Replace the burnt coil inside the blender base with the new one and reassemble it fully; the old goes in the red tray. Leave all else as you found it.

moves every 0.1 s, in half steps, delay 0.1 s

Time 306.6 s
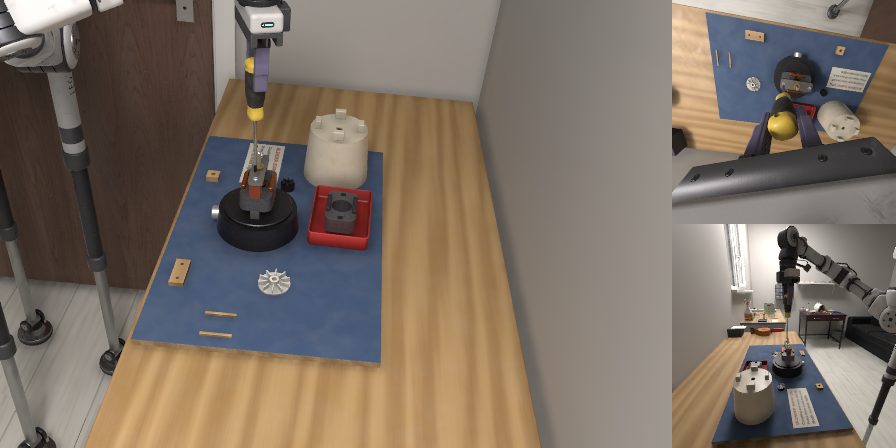C538 R481630496500600500451500587032e403600460

R488498518500388500500e515528490
R485496524500386500500e507514495
R486496526500386500500e500498500
R489496528501388503500e505498503
R493496530501388503500e509496505
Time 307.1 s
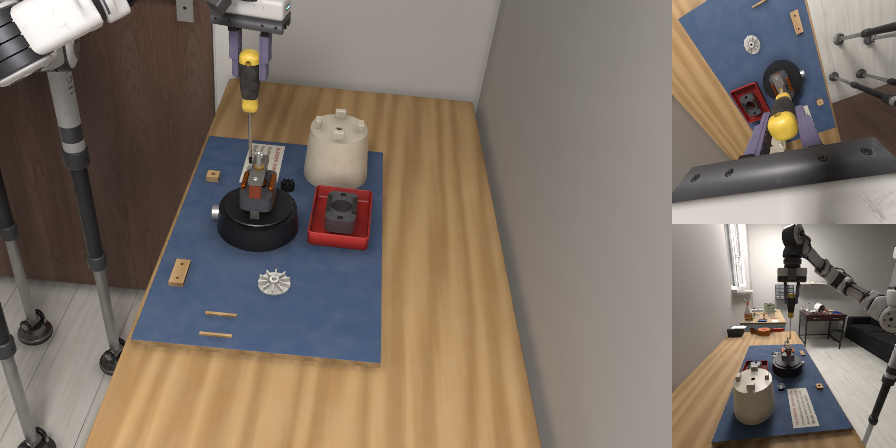C538 R477629502500600500400500501032e405604459

R499498531502388501500e513496505
R506500531500388500500e520502504
R512502527500386500500e527506505
R516504525502386501500e529510505
R516502520502388501500e523498508
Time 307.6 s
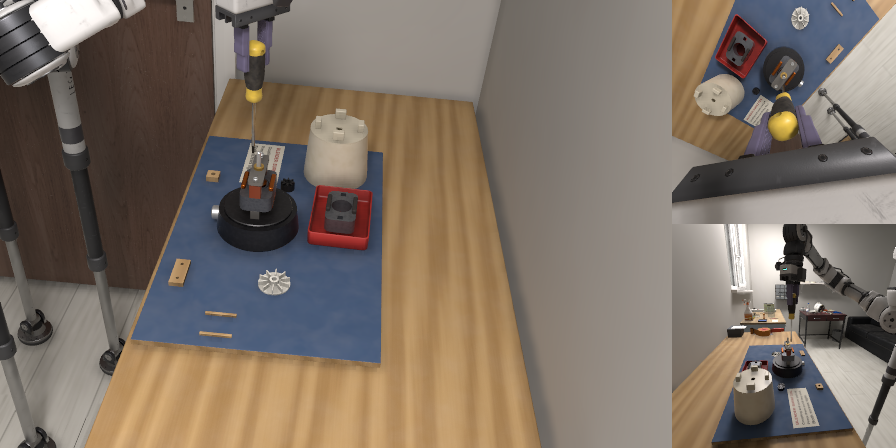C538 R479629510500600500449500414032e411604460

R514502517500388500500e521500507
R512502511500388500500e516502504
R510502508500394500500e520514502
R505500503500432500500
hold
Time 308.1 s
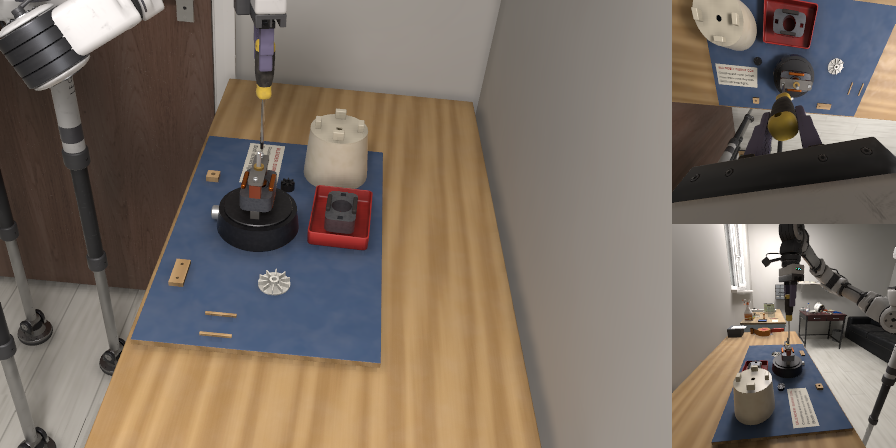C538 R482630513500600500536500407032e416606461

hold
R497500501500500500500
R500502500
R500508500
R502514501
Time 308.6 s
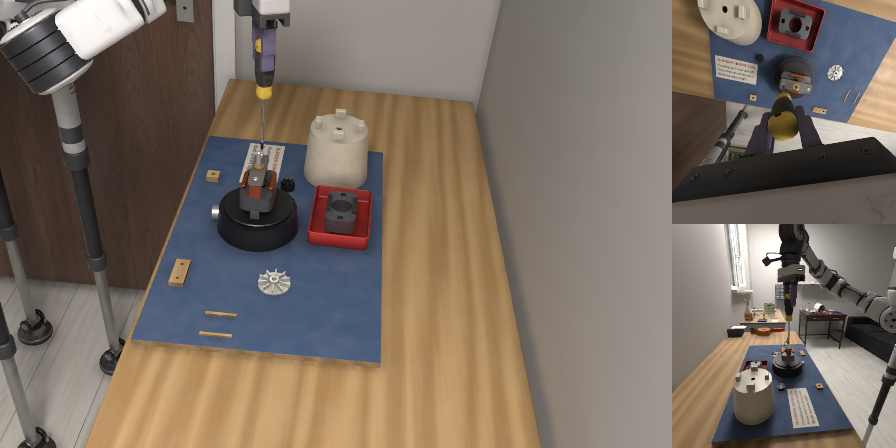C538 R482631513500600500538500407032e416607461

R500520500
R500520500500508500500
R500512500500546500500
R500512500500588500500
R500512500500610500500e467454510
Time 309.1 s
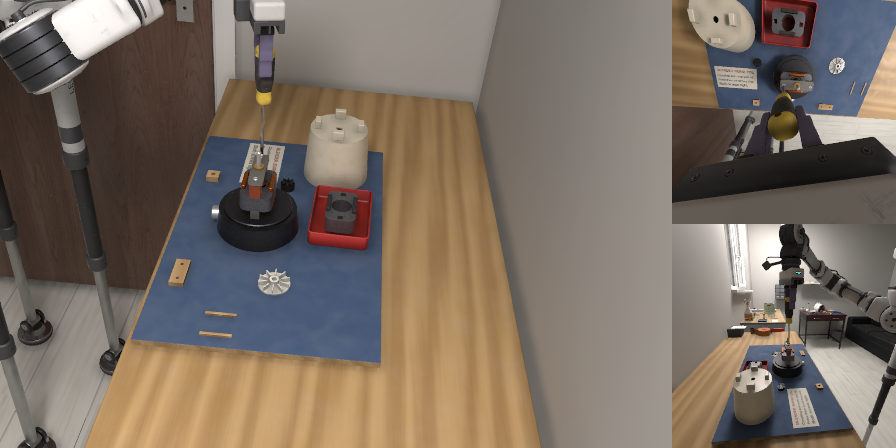C538 R481633513500600500506500400032e414604461

R501512498500616500500e466448513
R501512498500616500500e479470509
R500512500500616500500e491488504
R500512500500616500500e496498500
R501512498500616500500e502508496
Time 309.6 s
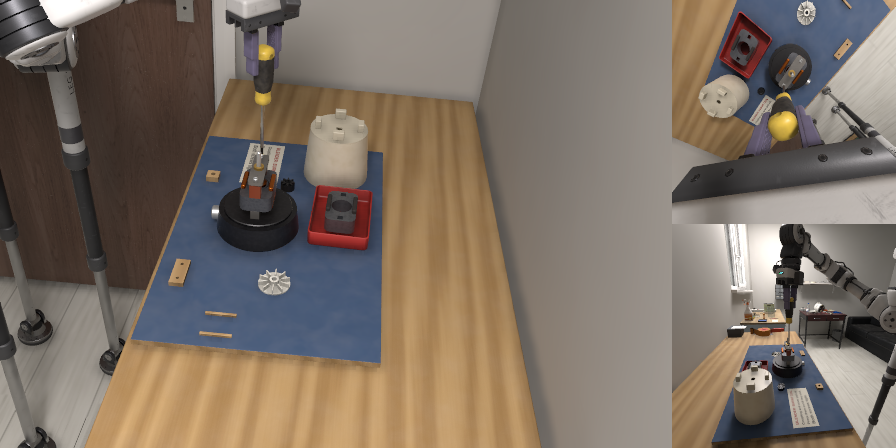C538 R481633513500600500416500445032e409597464

R501512498500616500500e502508496
R503512499500616500500e498502499
R502512501500616500500e501504498
R500512500500616500500e503510495
R501512498500616500500e499504497
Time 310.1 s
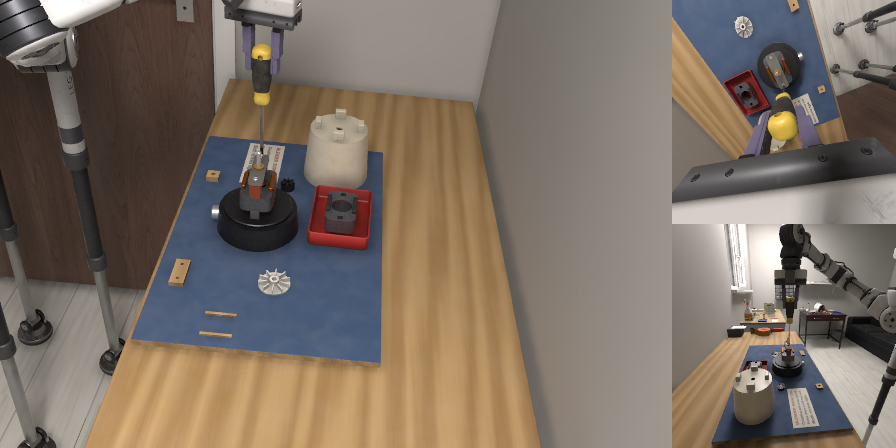C538 R481633514500600500411500546032e410597463

R503512499500616500500e499504497
R503512499500616500500e498500499
R503512499500616500500e496496500
R501512498500616500500e499504497
R501512498500616500500e502510496
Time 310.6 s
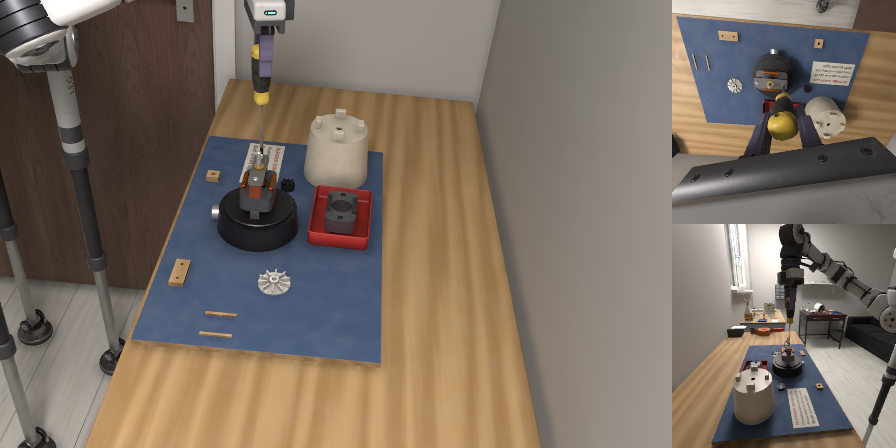C538 R481633514500600500496500600032e409597464

R501512498500616500500e499504497
R503512499500616500500e499502497
R503512499500616500500e502508496
R501512498500608500500e498502499
R501512498500570500500
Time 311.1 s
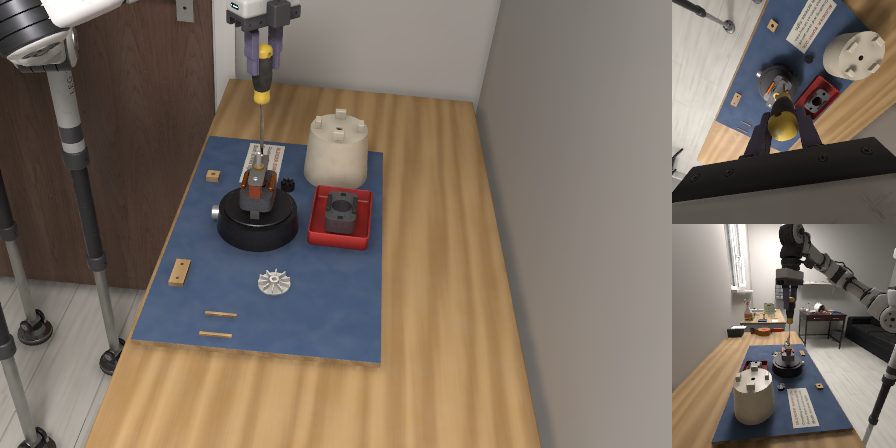C538 R482633514500600500584500554032e410597464

R501512498500528500500
hold
hold
R501502498500496500500
R501494498500486500500
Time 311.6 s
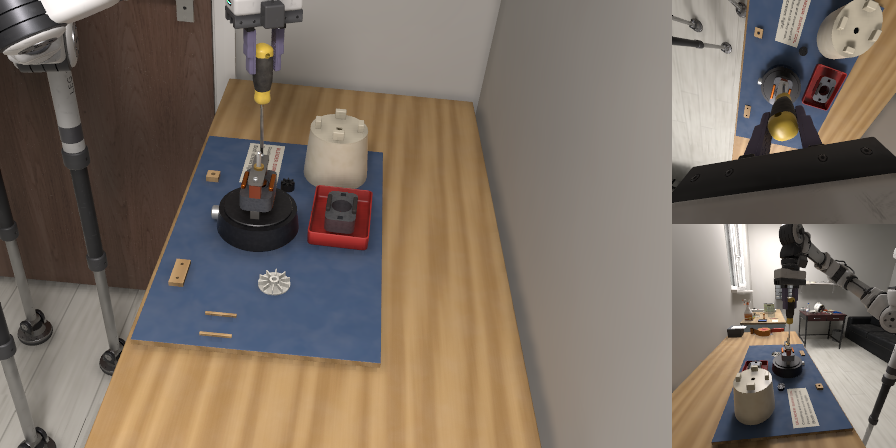C538 R482633514500600500589500545032e409596464

R500492500500448500500
R499494502500408500500
R499498502500388500500
R502500501499386502500e525536491
R500500500499386502500e514520496
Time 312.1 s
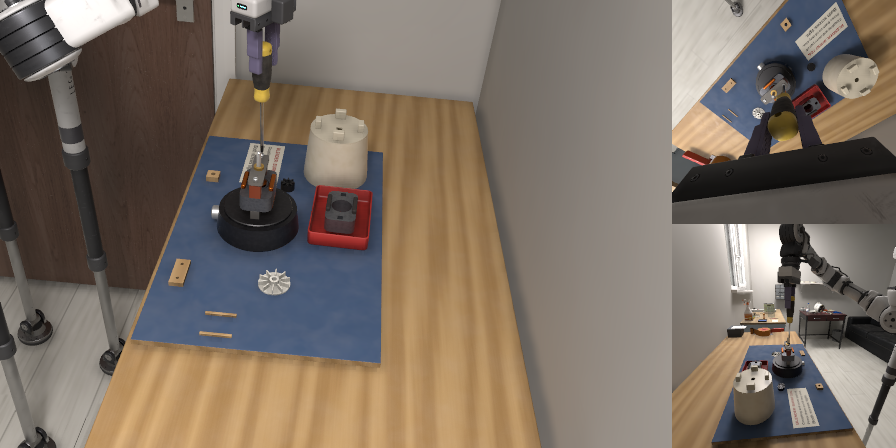C538 R482632514500600500532500595032e414604461

R498500499500386500500e500502500
R498500499502386501500e493494501
R500500500502386501500e503502499
R500500500500384500500e503502499
R500500500500384500500e497496501
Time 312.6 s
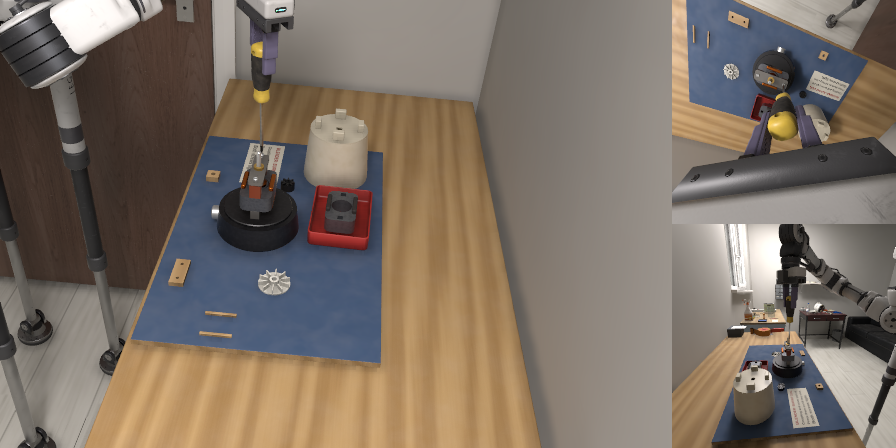C538 R482632514500600500433500574032e415605461

R498500499500386500500e497498501
R498500499500386500500e498500499
R500500500500384500500e500502500
R500500500500384500500e503504499
R500500500499384502500e500498500
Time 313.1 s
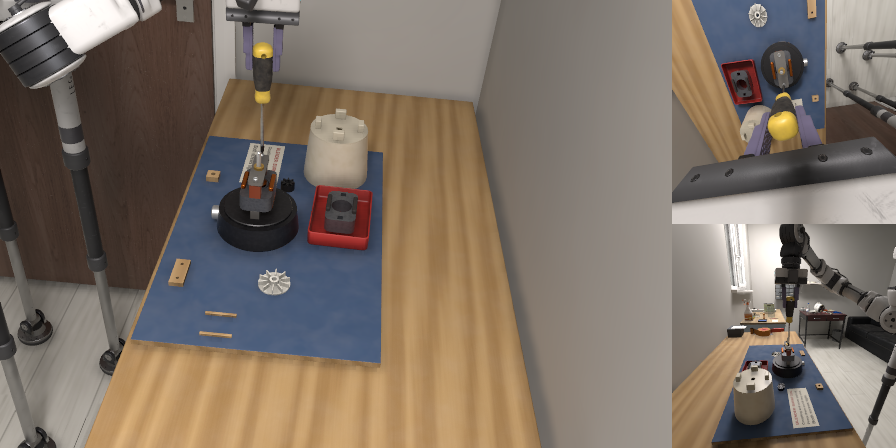C538 R481632513500600500406500467032e414605461

R501498498499386502500e496492503
R501500498502386501500e503506499
R500500500502384501500e500500500
R500500500500384500500e499496502
R500498500500386500500e502500501
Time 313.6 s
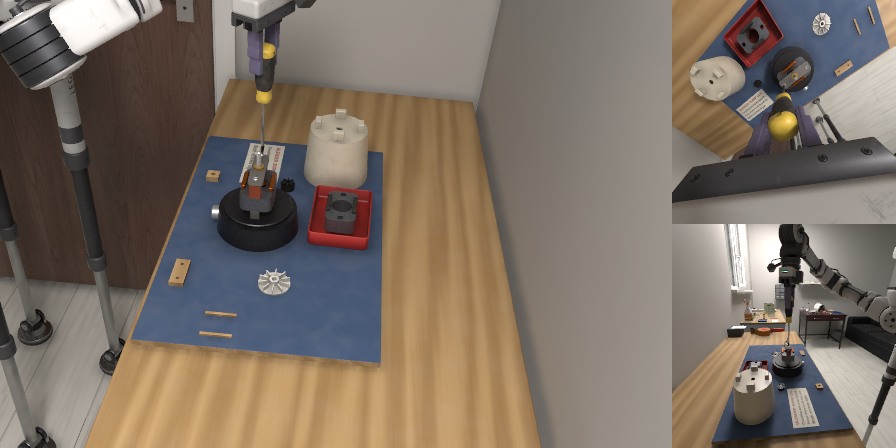C538 R482632513500600500473500404032e414605461

R500500500500386500500
R500500500500392500500e510512499
R500500500500430500500e497494501
R500498500
hold
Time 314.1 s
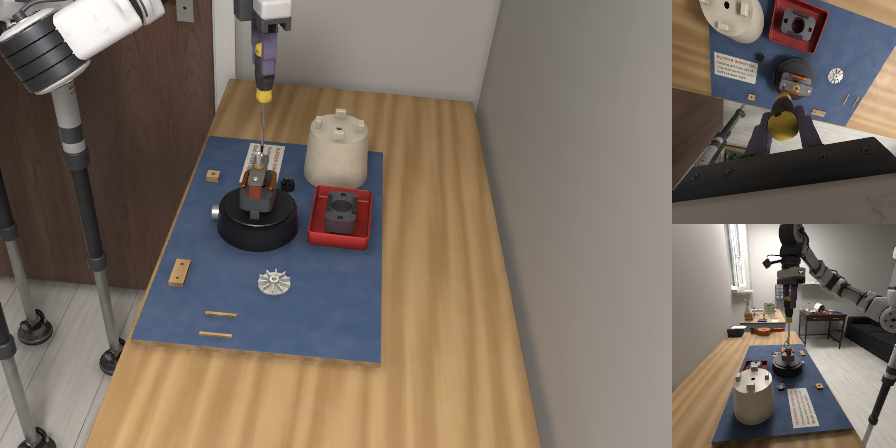C538 R481632513500600500544500410032e415606461

hold
R500500500500500500500
hold
R502502501
R504506502
R502512501
R500516500500508500500
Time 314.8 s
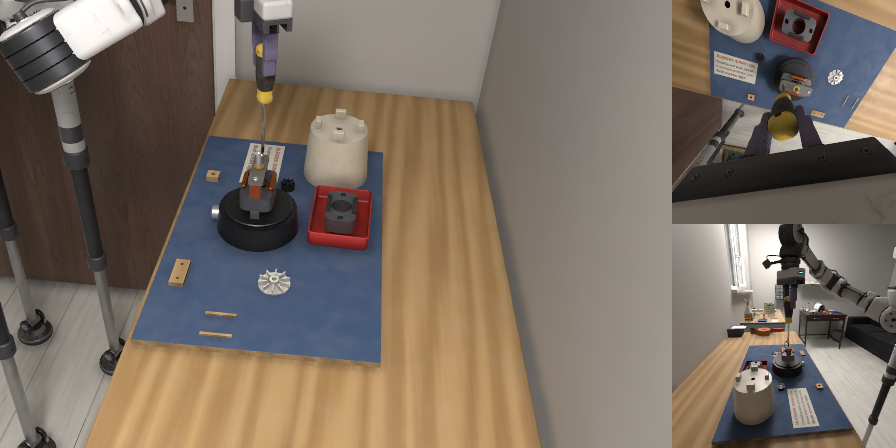C538 R482633513500600500544500410032e416607461

R503516499501548498500
R503516499501590498500
R501516498501612498500e465454510
R501516498501616498500e468458512
R501516498500618500500e481480506
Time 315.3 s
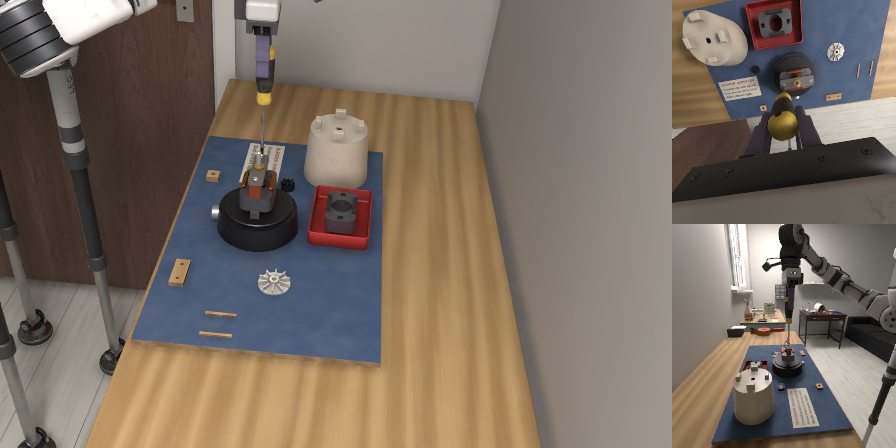C538 R481633513500600500480500402032e410598463

R501516498500618500500e496502498
R501516498500618500500e498508495
R501516498500616500500e497504496
R501516498500618500500e498508495
R501516498500618500500e500510496
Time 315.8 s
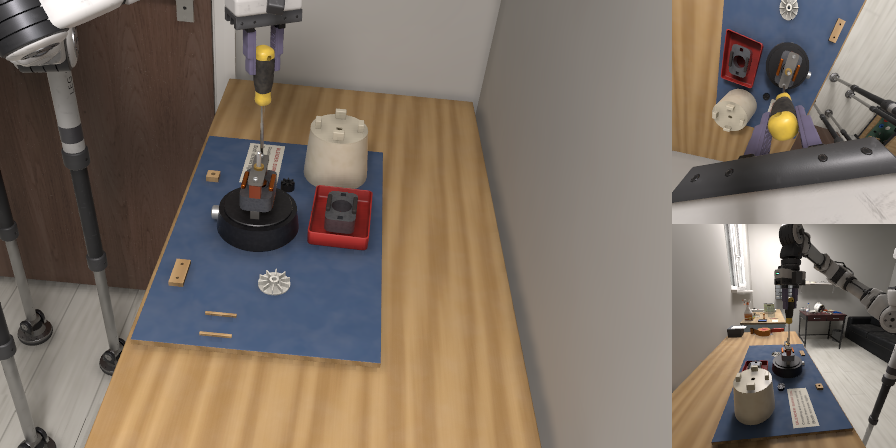C538 R481633513500600500405500470032e409597463

R500516500500618500500e497504496
R500516500500618500500e497504496
R500516500500618500500e500510496
R500516500500616500500e499506497
R500516500500616500500e499504497
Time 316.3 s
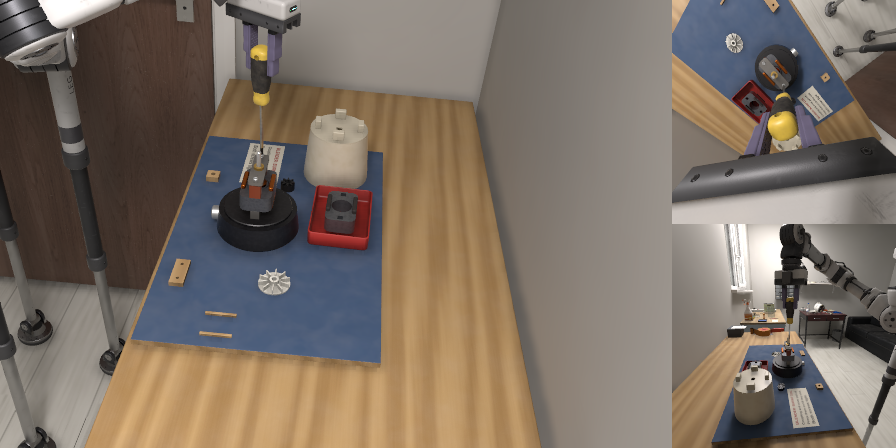C538 R481633514501600500428500570032e409597463

R502516501500618500500e503510495
R503516499502618501500e498500499
R503516499502618501500e497498501
R502516501500618500500e501506498
R502516501500618500500e501506498
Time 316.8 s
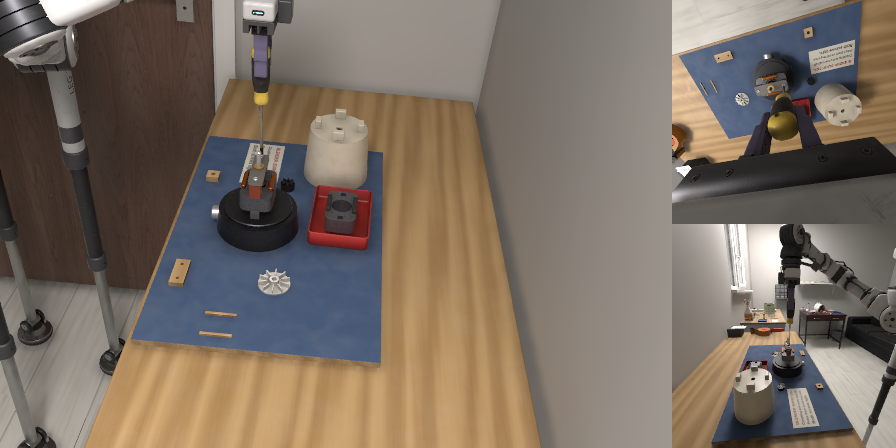C538 R481633514501600500527500596032e409597464

R503516499502618501500e499502497
R503516499502610501500e504512493
R503516499502570501500e507518492
Re504516493
hold
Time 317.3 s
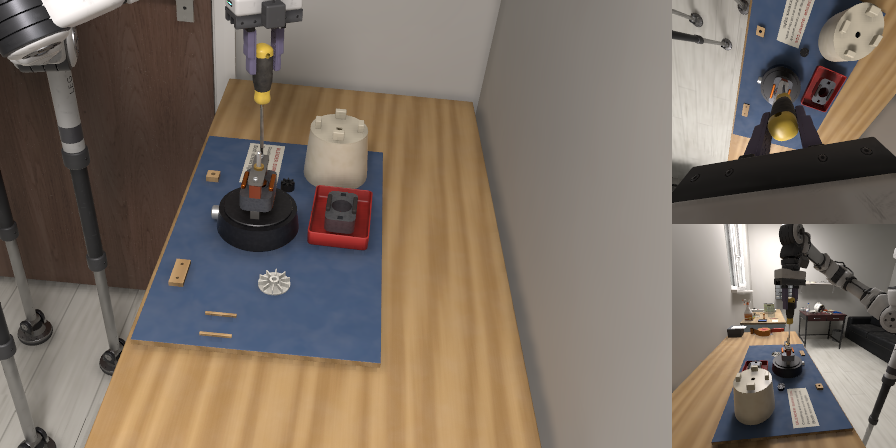C538 R482633514500600500590500544032e410597463

hold
R500506500500498500500
R500496500500486500500
R500496500502448501500
R499496502502408501500
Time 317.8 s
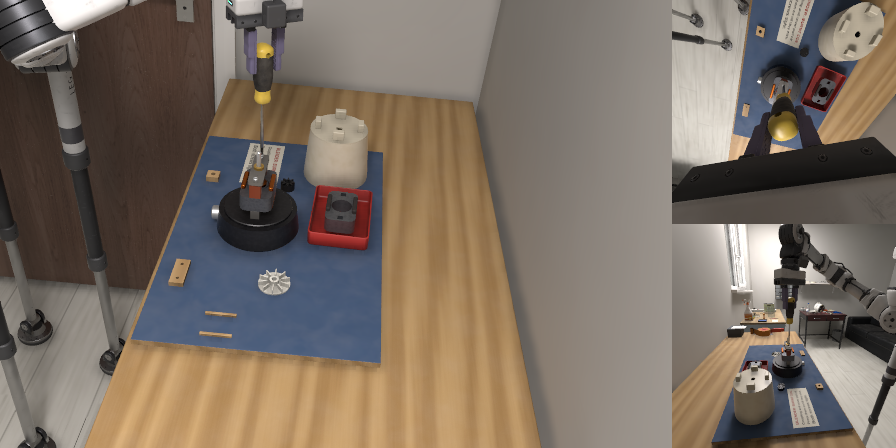C538 R482632514500600500581500558032e411599463

R500498500500388500500e524538490
R498500499500386500500e513526493
R498500499500386500500e502508496
R498500499500386500500e499504497
R498500499500386500500e498500499
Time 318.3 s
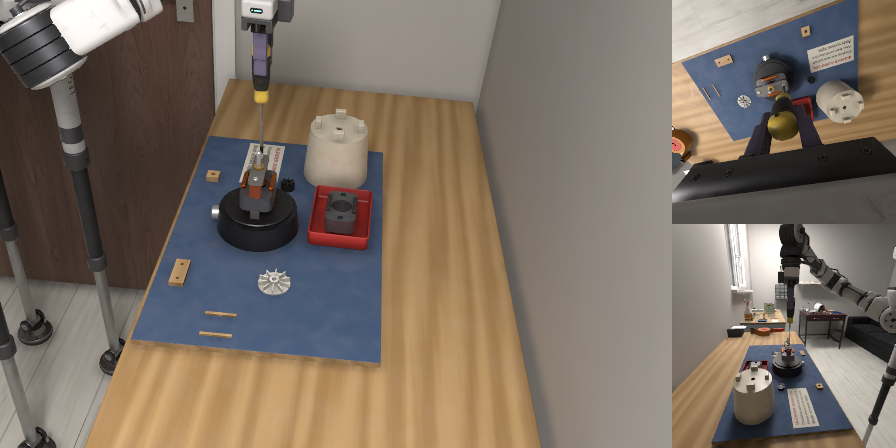C538 R481632514500600500491500600032e415605461

R499500497500384500500e495494502
R501500498500384500500e500502500
R500500500502386501500e503504499
R501500498501386503500e497494501
R499500497500384500500e497496501
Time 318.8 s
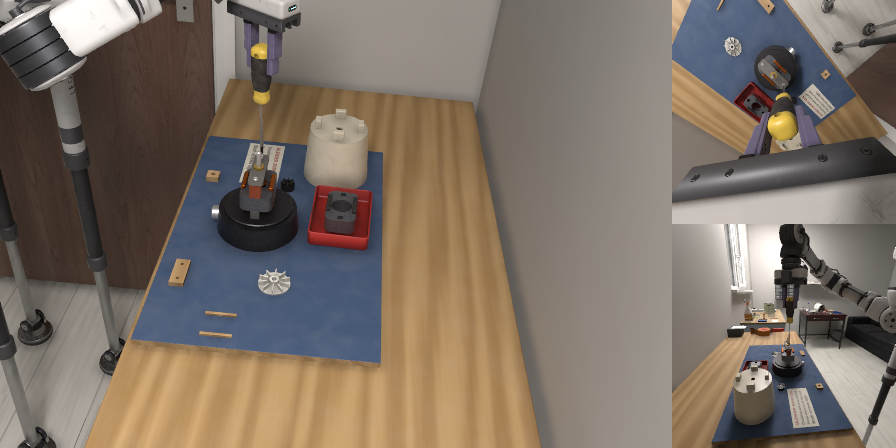C538 R481632513500600500409500540032e414605461

R500500500500384500500e500500500
R501500498500384500500e503504499
R503500499500386500500e504504500
R502500501500386500500e500498500
R502500501500384500500e496490503
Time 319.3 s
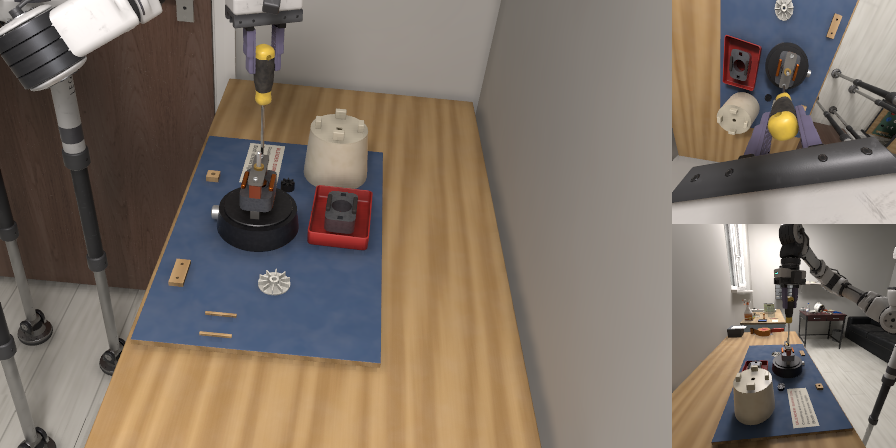C538 R482632513500600500420500440032e414605461

R500500500499384502500e503502499
R501500498499386502500e502500501
R502500501500386500500e510512499
R502500501500384500500e505508498
R502500501500392500500e510514499
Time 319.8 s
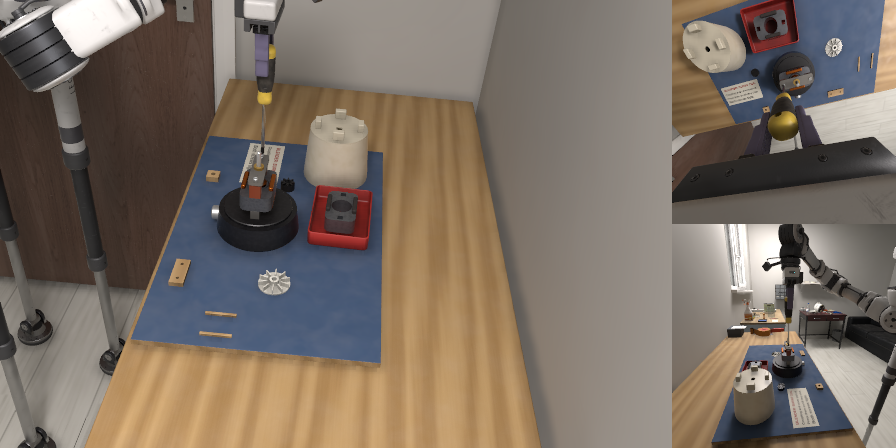C538 R482632513500600500524500403032e416606461

R500498500500432500500
R499500502500474500500
hold
hold
R504500500
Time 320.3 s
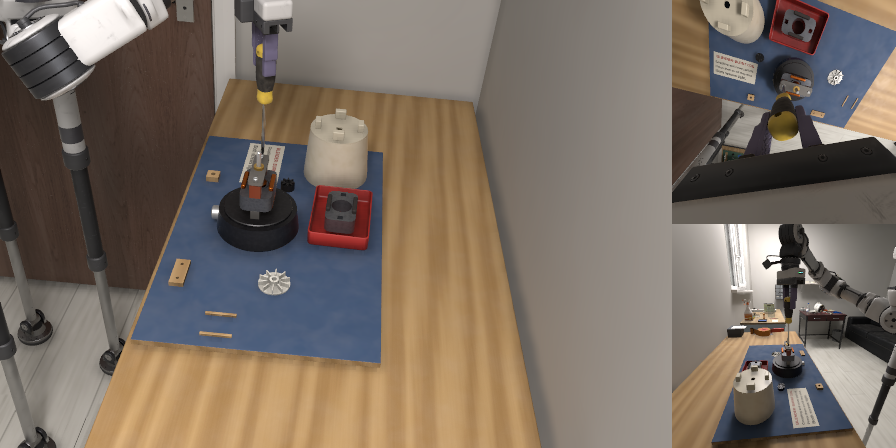C538 R482632513500600500543500410032e417608461

R506502501
R504508502
R502516501500508500500
R501518498501546498500
R502518496503590499500e470470502
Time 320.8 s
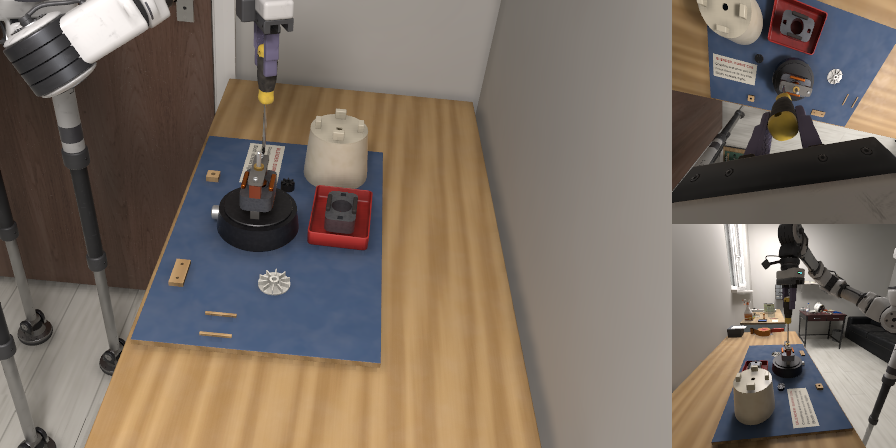C538 R482632513500600499531499405032e417607461

R501518494503612499500e465458506
R500518496500618500500e465454510
R500518496500618500500e477476504
R497518496500618500500e483488502
R497518496500616500500e490500497
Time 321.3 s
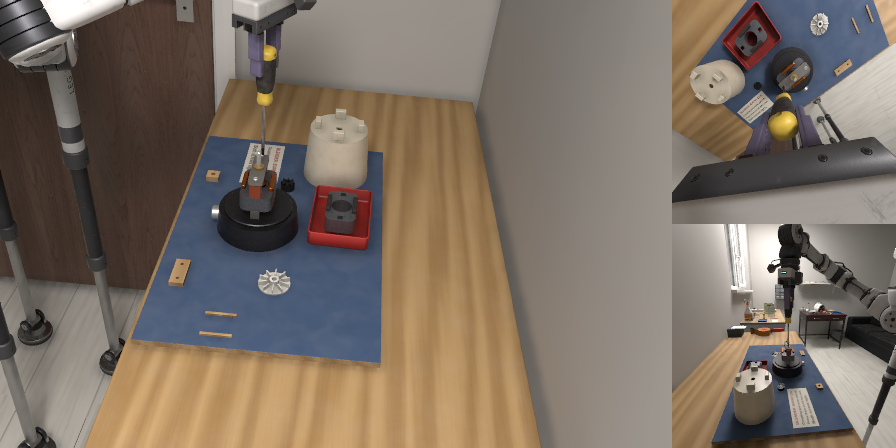C538 R482632513500600500433500426032e410597464

R496518498500616500500e494508494
R498518499500618500500e494504494
R498518499500618500500e494506494
R497518501500618500500e497510494
R497518501500618500500e496508495
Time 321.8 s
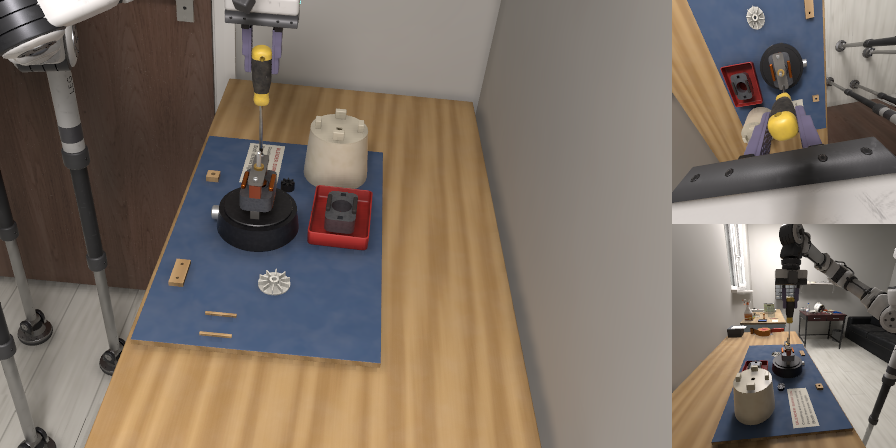C538 R481632513500600500403500523032e409597463

R497518501500618500500e495504497
R499518502500618500500e500508496
R501518503500618500500e502508496
R501518503500616500500e501502498
R503518504500616500500e502506496
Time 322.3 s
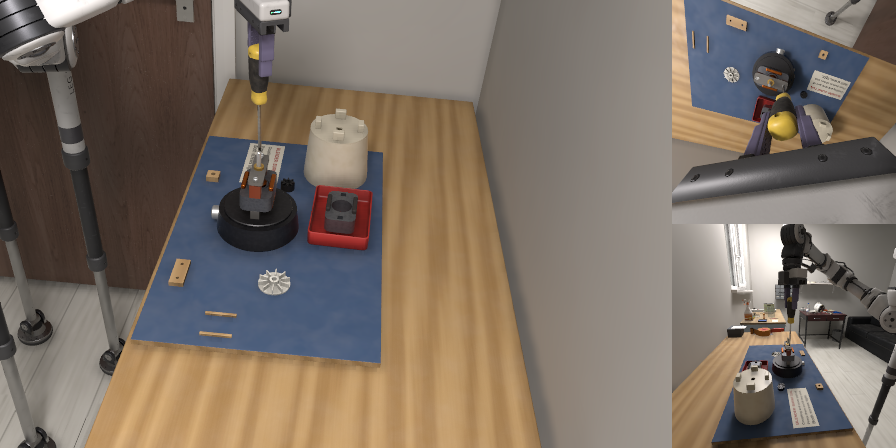C538 R480633514501600500483500599032e408597463

R503518504500618500500e504508497
R503518504500618500500e503504499
R504518502500618500500e503504499
R506518501500618500500e506508497
R506518501502610501500e500500500
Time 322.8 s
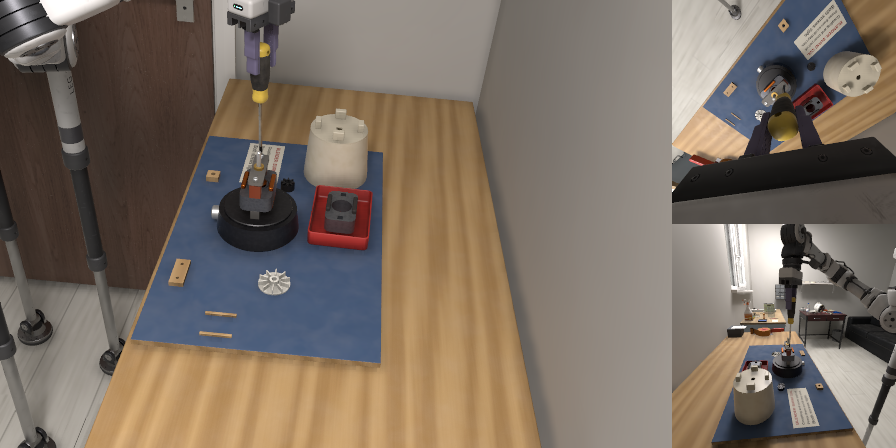C538 R481633515500600499572500570032e410597464

R504518500502570501500e495494502
Re494500499
hold
hold
R501508498500498500500
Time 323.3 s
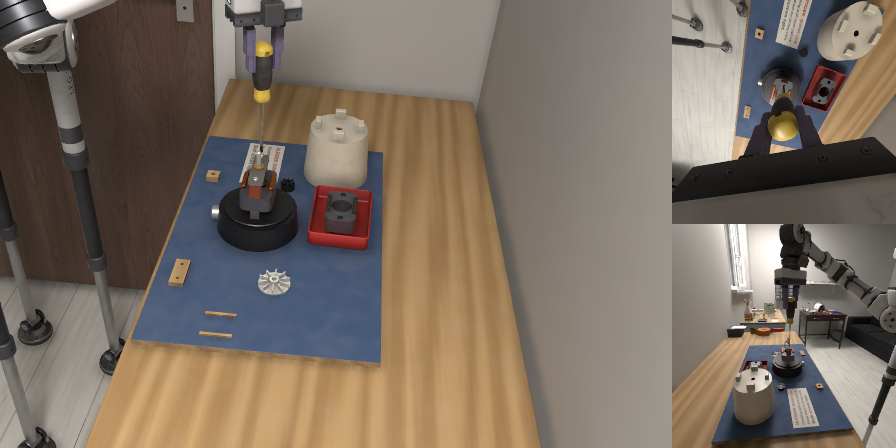C538 R481633515500600500589500545032e409595465

R500500500500486500500
R498498499502448501500
R496498498502408501500
R496498498500390500500
R496500498500386500500e520538488
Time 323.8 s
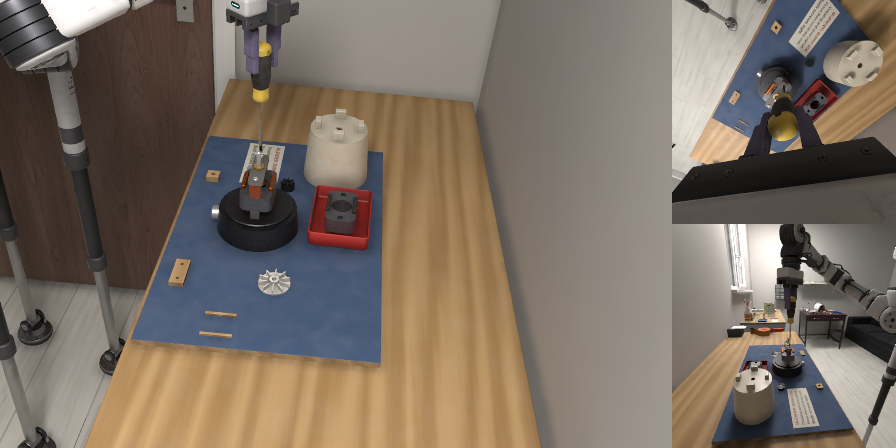C538 R481632514500600500551500586032e413602462

R497500496500384500500e511524492
R497500496500384500500e499506497
R497500496500386500500e493494501
R500500496500386500500e496496500
R502500496500384500500e500500500
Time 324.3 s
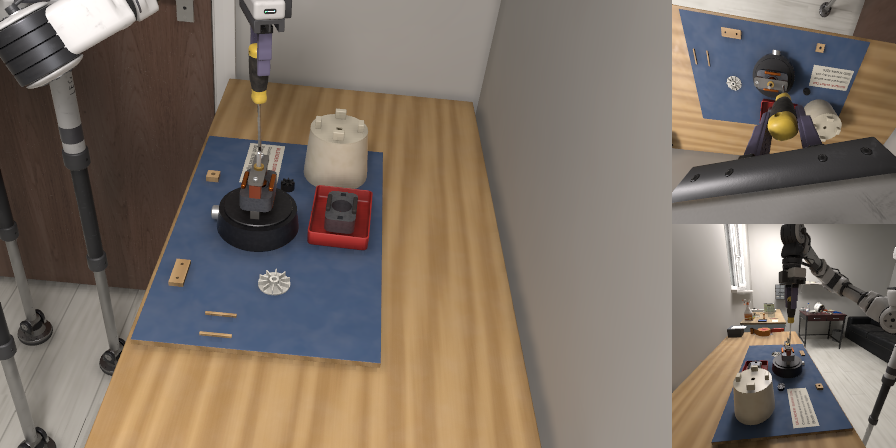C538 R480632513500600500449500586032e413605461

R502500496502384501500e501504498
R502500496499386502500e503504499
R504500497500386500500e502500501
R504500497500384500500e499494502
R504500497500384500500e504502500
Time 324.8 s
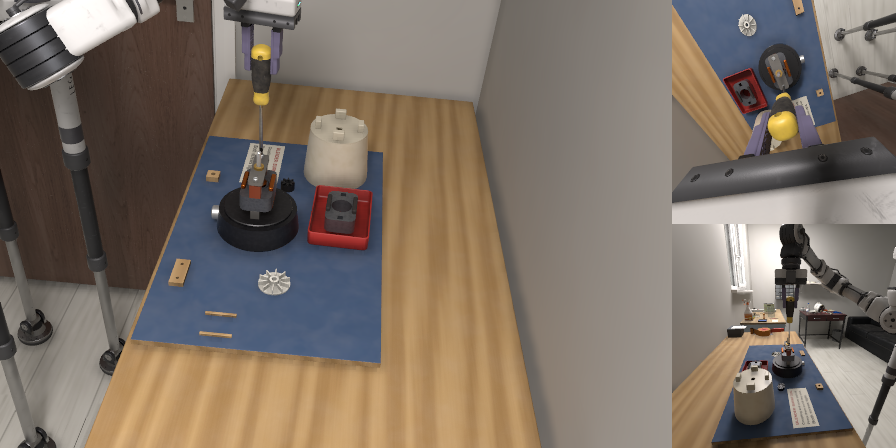C538 R481632512500600500400500498032e413605461

R504500500500386500500e504500502
R504500500499386502500e503496504
R504500500499384502500e506502501
R504500502500384500500e504502500
R503500504502386501500e501496503
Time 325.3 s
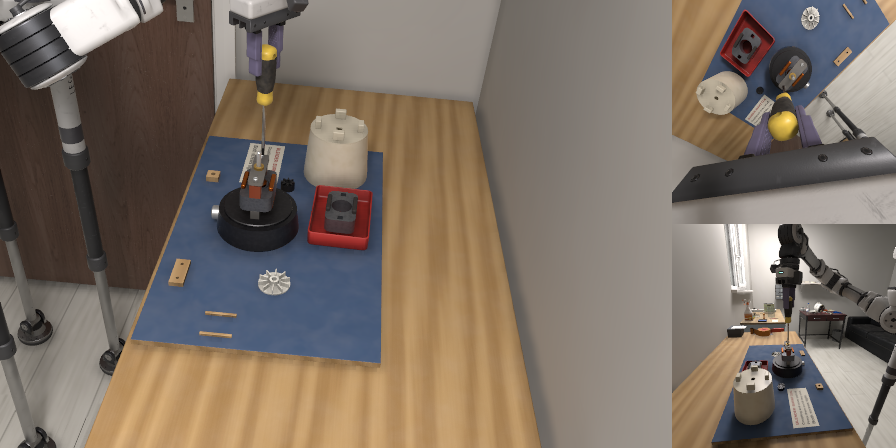C538 R482632513500600500454500411032e415605461

R503500504500386500500e504498502
R502500505500384500500
R500500504500392500500
R501502503499432502500e519524499
R502500501499474502500
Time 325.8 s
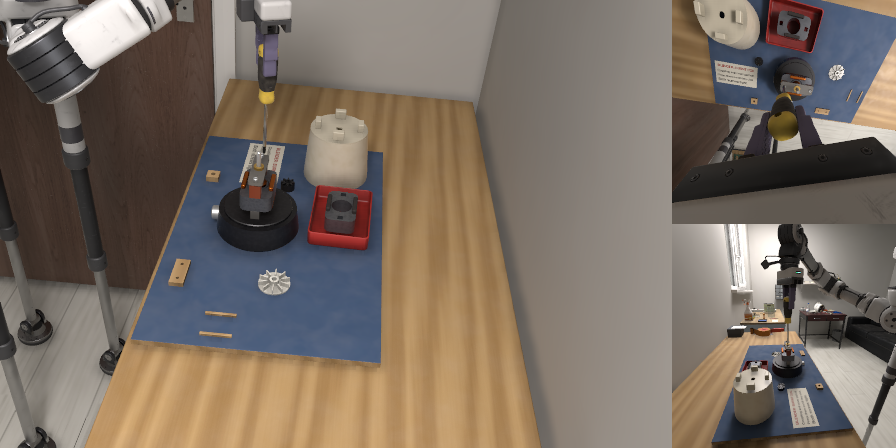C538 R483632513500600500542500409032e419610461

R499498502
hold
hold
R496500500
R492502502
R495510502e489498496
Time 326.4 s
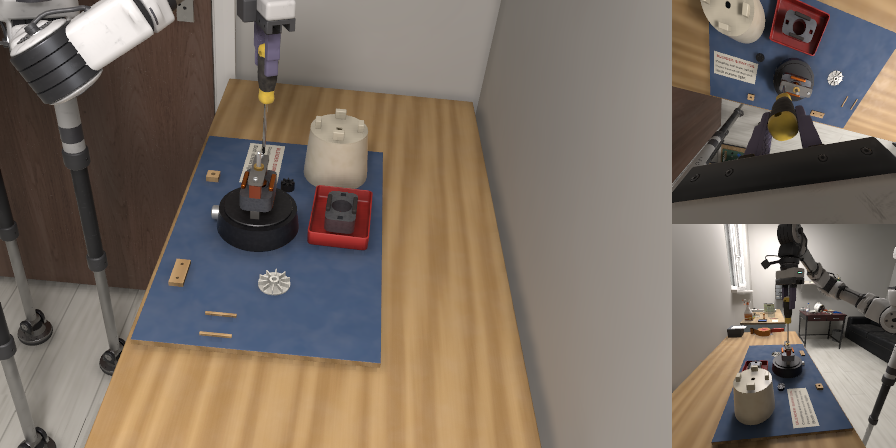C538 R482632514500600500544500410032e418610461

R498516499501508498500e483490498
R501516498500548500500e477474501
R504516497500590500500e474462506
R504516497500612500500e470456509
R503510499500616500500e468454512
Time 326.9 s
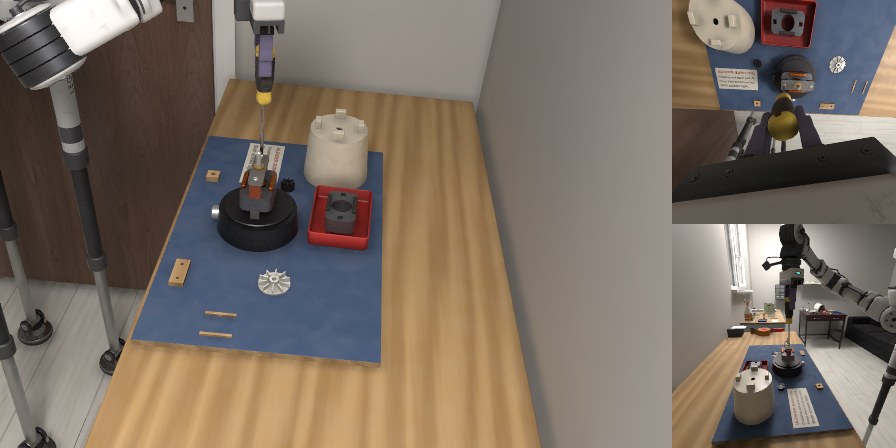C538 R482633514500600499502499400032e412602462

R502510496500618500500e476464510
R502510496501618498500e490492501
R502510496501616498500e497504496
R502510496500616500500e496502498
R502510496500618500500e497504496
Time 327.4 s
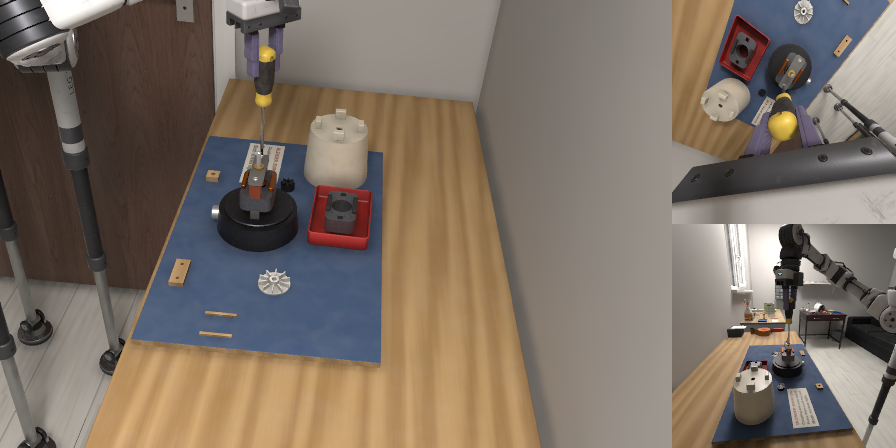C538 R482633513500600500414500449032e410597463

R501510498498618499500e498508495
R499510497498618499500e496502498
R499510497498618499500e495504497
R499510497498618499500e498508495
R499510497498616499500e499504497
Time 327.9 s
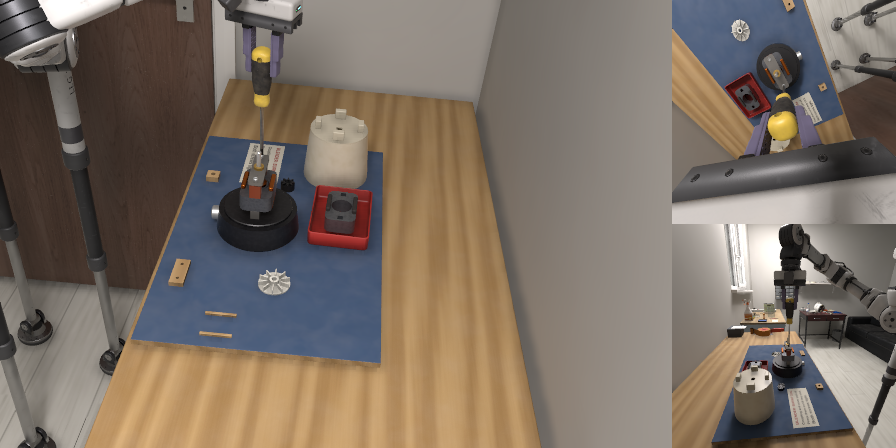C538 R481633513500600500415500552032e409598463

R499510497498616499500e496498500
R499510497497618501500e496498500
R501510498499618502500e496494503
R500510500499618502500e499496502
R498510499497618501500e503504499
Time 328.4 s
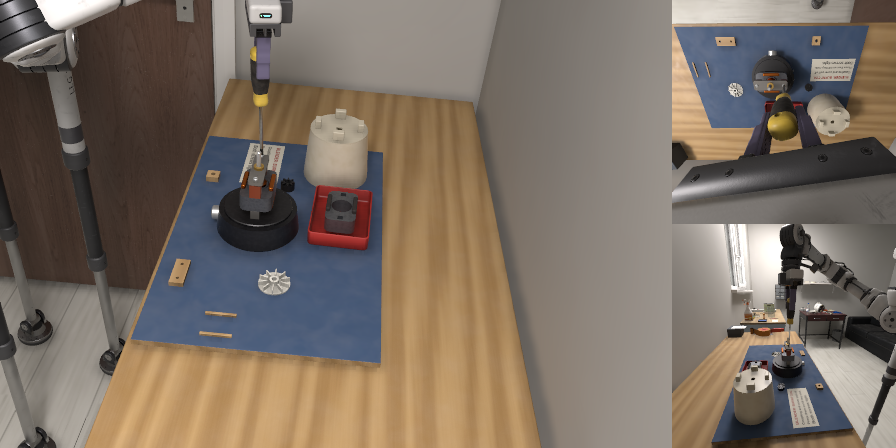C538 R481633513500600501504499600032e408597463

R498510499497616501500e501502498
R500510500499616502500e502498501
R500510500499610502500e505506498
R500510500499570502500e509514496
R501510498499528502500
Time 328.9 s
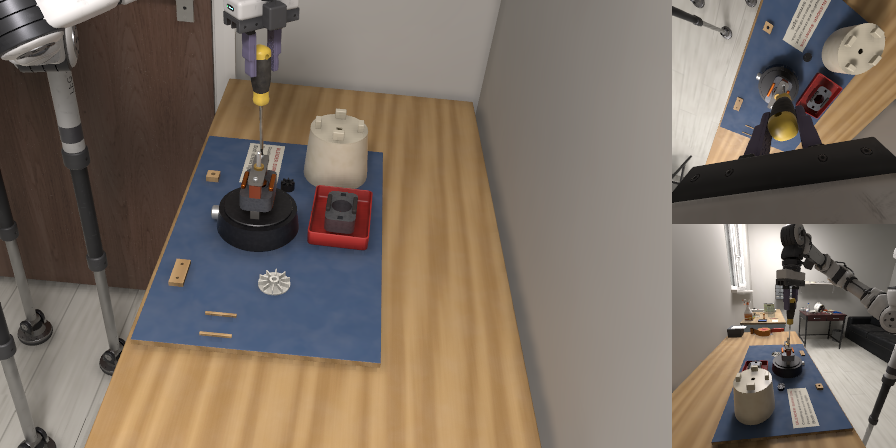C538 R481633514501600500587499550032e409598463

hold
hold
R499498497499496502500
R499488497501484503500
R499486497499448502500
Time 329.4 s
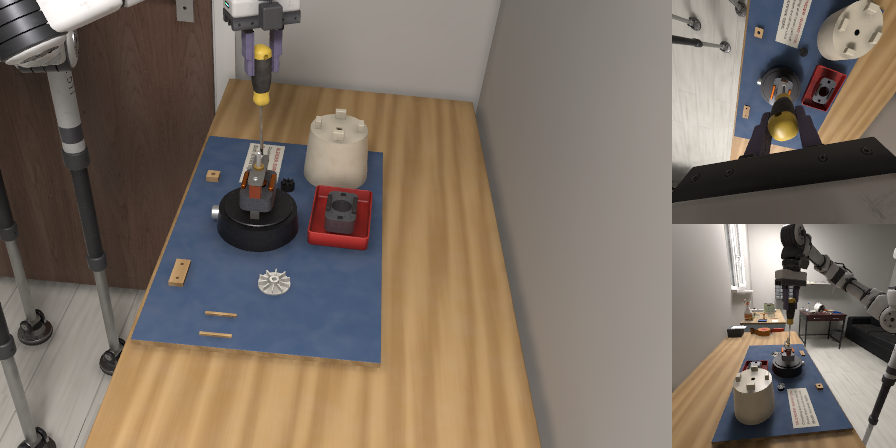C538 R481633513501600500588499547032e409598463

R500492500499408502500
R500500500499388502500e525538491
R501502498500386500500e513524493
R501500498500386500500e501502498
R501498498500386500500e501502498
